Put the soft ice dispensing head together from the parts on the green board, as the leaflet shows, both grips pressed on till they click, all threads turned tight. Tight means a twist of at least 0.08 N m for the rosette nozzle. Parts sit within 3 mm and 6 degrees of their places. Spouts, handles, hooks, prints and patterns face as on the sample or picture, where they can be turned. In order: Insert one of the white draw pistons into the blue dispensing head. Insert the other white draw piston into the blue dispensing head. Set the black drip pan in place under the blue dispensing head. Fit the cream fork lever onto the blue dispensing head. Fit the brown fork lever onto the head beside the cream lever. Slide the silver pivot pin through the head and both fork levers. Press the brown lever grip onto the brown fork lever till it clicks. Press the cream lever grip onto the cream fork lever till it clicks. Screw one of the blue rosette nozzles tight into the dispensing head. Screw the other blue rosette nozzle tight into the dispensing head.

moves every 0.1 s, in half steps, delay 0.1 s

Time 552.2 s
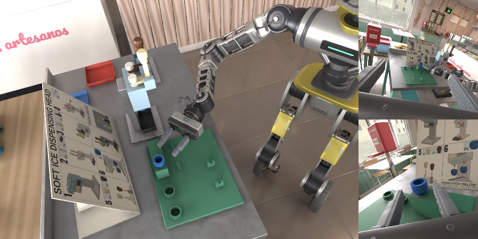C550 R469683369442509419419501559050e513683484 L626607321400507507507492599110e687672337

R490504487
R483510475
R478514466
R475514467501502503500
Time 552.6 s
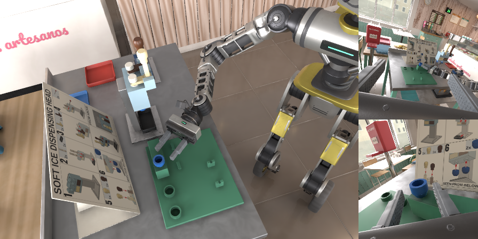C550 R466685365442509419419500559050e513683481 L626607321400507507507492599110e687672337

R480512472
R484510478
R490504487
hold
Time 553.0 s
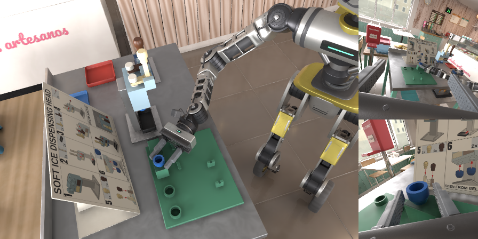C550 R462687360441509420419499559050e513685474 L626607321400507507507492599110e687672337

hold
R500500500500500500460
R500500500500500500460
R500500500500500500465
